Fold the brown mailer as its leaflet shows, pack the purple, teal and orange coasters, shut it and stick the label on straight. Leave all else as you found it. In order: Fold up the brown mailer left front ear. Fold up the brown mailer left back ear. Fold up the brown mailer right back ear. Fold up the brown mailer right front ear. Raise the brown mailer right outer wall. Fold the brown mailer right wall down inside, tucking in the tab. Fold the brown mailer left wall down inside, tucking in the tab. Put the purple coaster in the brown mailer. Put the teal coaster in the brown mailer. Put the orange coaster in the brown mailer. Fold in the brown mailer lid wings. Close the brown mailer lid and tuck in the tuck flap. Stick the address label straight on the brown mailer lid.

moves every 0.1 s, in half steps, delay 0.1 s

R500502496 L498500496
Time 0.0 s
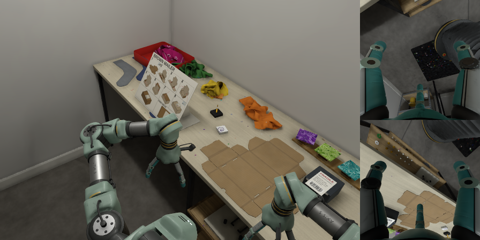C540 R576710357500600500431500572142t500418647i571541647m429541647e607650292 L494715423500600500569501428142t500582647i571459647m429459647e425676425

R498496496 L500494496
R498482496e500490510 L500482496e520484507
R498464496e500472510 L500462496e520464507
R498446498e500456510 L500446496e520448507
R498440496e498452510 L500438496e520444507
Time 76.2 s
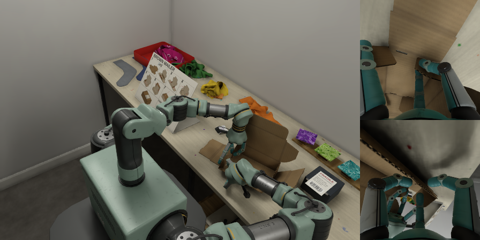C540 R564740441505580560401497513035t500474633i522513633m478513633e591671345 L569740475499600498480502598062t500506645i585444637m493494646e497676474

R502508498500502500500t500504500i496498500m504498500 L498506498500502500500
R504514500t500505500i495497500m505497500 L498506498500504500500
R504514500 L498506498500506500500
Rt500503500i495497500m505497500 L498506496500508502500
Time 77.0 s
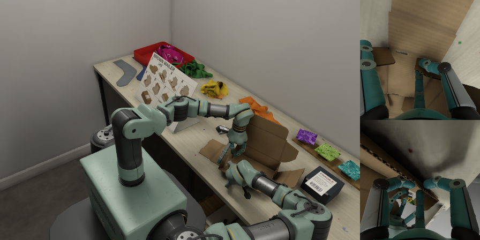C540 R565742441506580560401497513017t500481633i514508633m487508633e591673345 L570740475498600497485502599062t500506645i585444637m493494646e498676474

Rt500504500i495497500m505497500 L498508496500504500500
Rt500505499i500500499m505497499
Rt500505499m505497499
Rt500506499m505497499
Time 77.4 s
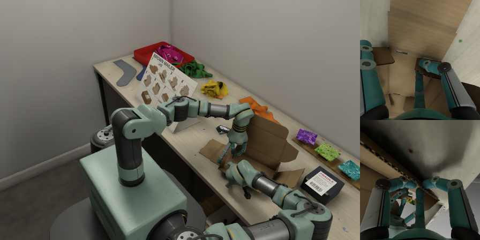C540 R565742441506580560401497513010t500485633i513507634m492504633e591673345 L570740474498600497487503599062t500506645i585444637m493494646e498676474

Rt500505500
Rt500505500m500501500
Rt500505500m499501500
Rt500506500
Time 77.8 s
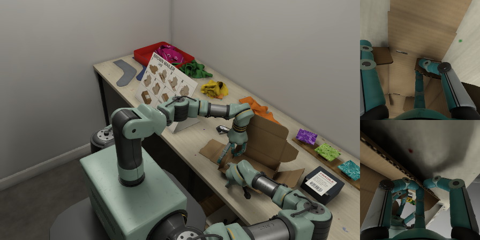C540 R565742441506580560401497513006t500490633i514508634m495503633e591673345 L570740474498600497487503599062t500506645i585444637m493494646e498676474

Rt500502498i495498497m503498498
Rt500506494i489494492m509494492
R496500500t500510491i483491487m514491487
R502490504498500502500t500511490i482490485m515490486
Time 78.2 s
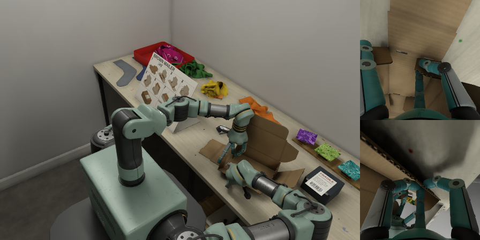C540 R565742441506580560401497513004t500492632i514507634m496503632e591673345 L570740474498600497487503599062t500506645i585444637m492494646e498676474

R510482510492500504500t500511492i483491486
R515480519482496511500t500510492
R517482521473494519500
R517486521467492525500t500507495i489495492m511494492
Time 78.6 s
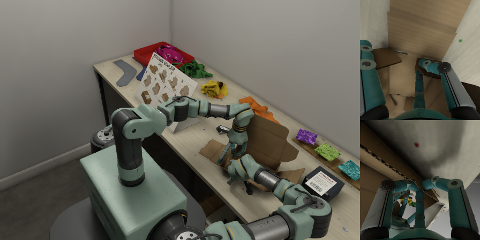C540 R567739444502584555401494512001t500493631i512506632m496503631e591670347 L570740474498600497487503599062t500506645i585444637m492494646e498676474

R515492521463492527500t500508494i488494491m512493490
R513494518463492529500t500509494i487493490m513492489
R511498518463492529500t500510492i485492488m515491487
R511500516463492531500
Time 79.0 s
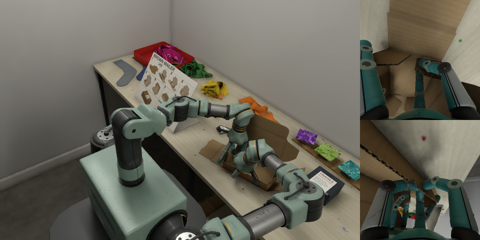C540 R570738447485592535403481511001t500493631i511506632m496503631e587664356 L570740474498600497487503599062t500506645i585444637m492494646e498676473

R508500514465492527500
R502502508475494519500
R498504502
hold
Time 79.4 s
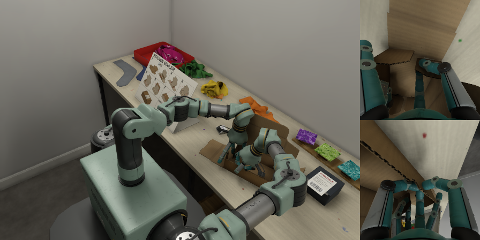C540 R571738449470594517406468512001t500493631i511506632m496502631e580665368 L570740475498600497487503599062t500506645i585444637m492494646e498675473

hold
R496504496500500500500 L494508496498500502500
R496506498 L496508496494494506500
R498506500 L498508496488484512500
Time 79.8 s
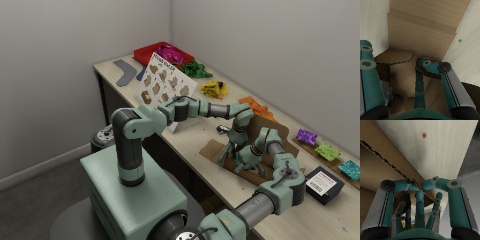C540 R571738449470594517406468511001t500493631i511506632m496502631e580665368 L570740475498600497487503599062t500506645i585444637m492494646e498675473

L498508496490474512500
L496508496494466510500
L494508496500464506500
Ri486492489 L494508494502462504500i497498501
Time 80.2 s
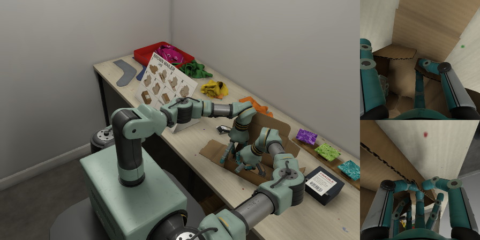C540 R572738449470594517406468512000t500493631i511506631m496502631e580666369 L570740475493599491472507596063t500506645i588446636m492494646e502675470

L494508494502462504500i493498503m507508495
L494508494504462502500i492501505
L494508496512474494500
L494510496520484487500i495502504m507508495
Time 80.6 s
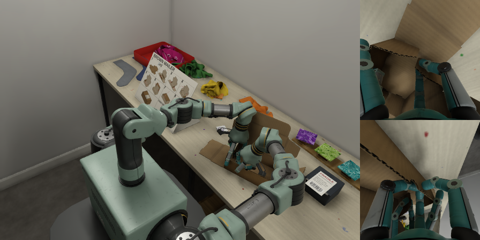C540 R572738450470594517406468511000t500493631i511506631m495502631e580666369 L570740474494599491452504587064t500506645i588444634m493494646e501676470

L494510496527494481500t500493496
L494510496527498479500
L494510496521500485500
L496510498
